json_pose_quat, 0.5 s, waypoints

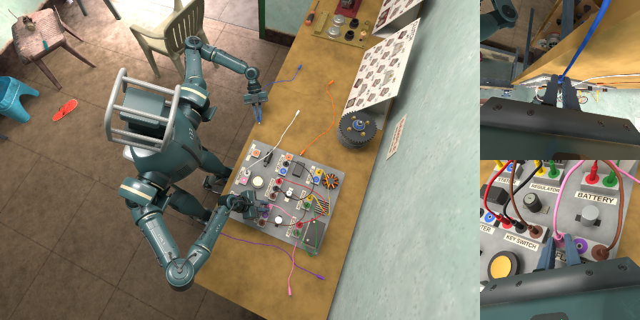R 461 -40 43, 60 33 -72, 49 -87 0, 17. L 271 352 38, 41 -68 -61, 90 43 12, 10. Base. Camera 555 -267 1231, -22 30 -93, 91 39 -9
{"right": {"position": [0.461, -0.040, 0.043], "rotation": [0.092, -0.898, -0.234, -0.360], "gripper": 0.017}, "left": {"position": [0.271, 0.352, 0.038], "rotation": [0.398, 0.500, 0.746, -0.188], "gripper": 0.010}, "base": [0.000, 0.000, 0.000]}

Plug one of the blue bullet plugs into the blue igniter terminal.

{"right": {"position": [0.453, -0.046, 0.068], "rotation": [0.060, -0.899, -0.282, -0.330]}, "left": {"position": [0.278, 0.341, 0.118], "rotation": [0.369, 0.645, 0.660, -0.109], "gripper": 0.000}}
